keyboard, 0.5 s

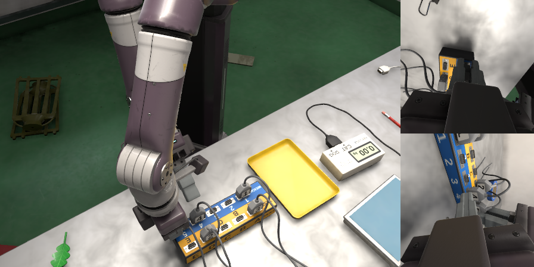R -21 625 365, 44 50 -75, 25 -87 -43, 0. L -57 626 292, 10 99 6, -50 0 86, 14. Camera 1486, 0 76 64, 100 1 0

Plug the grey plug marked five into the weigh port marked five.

R> w1 L> z11
